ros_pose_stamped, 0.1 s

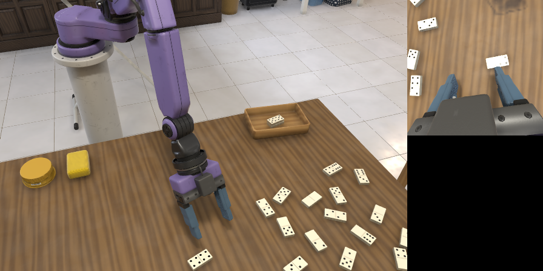R 525 -249 59, 46 -25 -85, -47 -88 0, 68. Camera 713 -635 675, -35 66 -66, 89 46 -1
pose: {position: {x: 0.5246, y: -0.2490, z: 0.0593}, orientation: {x: 0.933, y: -0.235, z: 0.264, w: 0.065}}
gripper: {position: 0.0679}

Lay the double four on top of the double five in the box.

pose: {position: {x: 0.5253, y: -0.2877, z: 0.0486}, orientation: {x: 0.933, y: -0.231, z: 0.266, w: 0.067}}
